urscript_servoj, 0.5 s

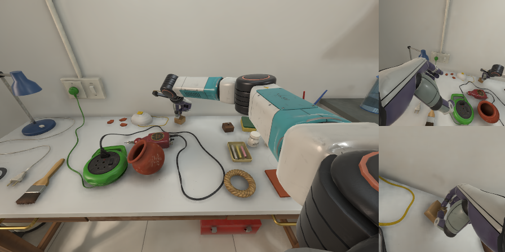R joints 89 55 -89 67 54 -78 85, 640 -510 794, -4 4 -100, 38 -92 -6, 0, tips 18 35 105, 20 59 104, 7 33 70, -8 29 64, -18 31 56. L joints 117 40 -95 73 -47 52 -158, 655 69 1115, -23 -68 -70, -94 33 -2, 72, tips 15 -4 122, 21 -90 123, 4 -91 123, -12 -91 120, -28 -92 103. Torso joints 282. Camera 138 -63 1205, 57 -59 -57, -72 -70 0
servoj([1.5464, 0.9648, -1.5590, 1.1666, 0.9354, -1.3532, 1.4868]) # right
rq_move(255) # right
set_thumb([0.018, 0.035, 0.105]) # right
set_index([0.020, 0.059, 0.104]) # right
set_middle([0.007, 0.033, 0.070]) # right
set_ring([-0.008, 0.029, 0.064]) # right
set_little([-0.018, 0.031, 0.056]) # right
servoj([2.0476, 0.6970, -1.6584, 1.2798, -0.8248, 0.9081, -2.7564]) # left
rq_move(59) # left
set_thumb([0.015, -0.004, 0.122]) # left
set_index([0.021, -0.090, 0.123]) # left
set_middle([0.004, -0.091, 0.123]) # left
set_ring([-0.012, -0.091, 0.120]) # left
set_little([-0.028, -0.092, 0.103]) # left
set_torso([0.282])

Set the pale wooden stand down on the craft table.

rq_move(220) # right
set_thumb([0.017, 0.025, 0.105]) # right
set_index([0.018, 0.070, 0.105]) # right
set_middle([0.006, 0.035, 0.080]) # right
set_ring([-0.009, 0.030, 0.074]) # right
set_little([-0.017, 0.031, 0.064]) # right
set_index([0.021, -0.090, 0.122]) # left
set_little([-0.028, -0.092, 0.104]) # left
